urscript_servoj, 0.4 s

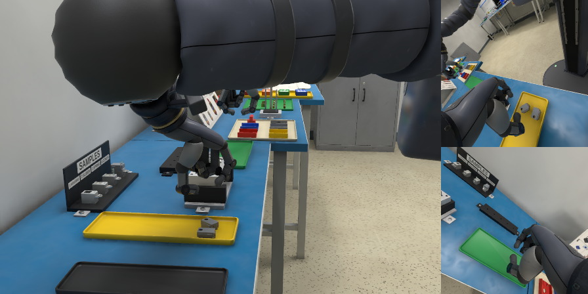R joints 69 69 -70 107 70 -57 21, 553 -305 110, 0 0 -100, 94 33 0, 6, tips 17 32 107, 18 62 108, 7 43 74, -10 40 66, -22 39 59. L joints 87 52 -99 110 118 -60 -64, 410 131 71, -1 0 -100, 35 94 -1, 23, tips 17 -21 107, 17 -73 107, 7 -43 74, -10 -40 66, -22 -39 59. Torso joints 687. Base. Camera 73 739 331, 44 -86 -26, -89 -45 -1
servoj([1.2024, 1.2001, -1.2253, 1.8725, 1.2267, -0.9957, 0.3707]) # right
rq_move(240) # right
set_thumb([0.017, 0.032, 0.107]) # right
set_index([0.018, 0.062, 0.108]) # right
set_middle([0.007, 0.043, 0.074]) # right
set_ring([-0.010, 0.040, 0.066]) # right
set_little([-0.022, 0.039, 0.059]) # right
servoj([1.5159, 0.9106, -1.7312, 1.9236, 2.0582, -1.0397, -1.1156]) # left
rq_move(195) # left
set_thumb([0.017, -0.021, 0.107]) # left
set_index([0.017, -0.073, 0.107]) # left
set_middle([0.007, -0.043, 0.074]) # left
set_ring([-0.010, -0.040, 0.066]) # left
set_little([-0.022, -0.039, 0.059]) # left
set_torso([0.687])
set_base([0.000, 0.000, 0.0000])

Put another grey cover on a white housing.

servoj([1.2066, 1.2008, -1.2229, 1.8737, 1.2309, -1.0013, 0.3698]) # right
set_thumb([0.018, 0.032, 0.107]) # right
set_ring([-0.010, 0.041, 0.066]) # right
set_little([-0.021, 0.039, 0.059]) # right
servoj([1.4656, 0.7596, -1.7541, 1.7591, 2.0993, -1.4004, -1.7405]) # left
set_thumb([0.017, -0.020, 0.107]) # left
set_ring([-0.010, -0.040, 0.065]) # left
set_little([-0.021, -0.039, 0.058]) # left
set_torso([0.685])
set_base([0.000, 0.000, 0.0002])
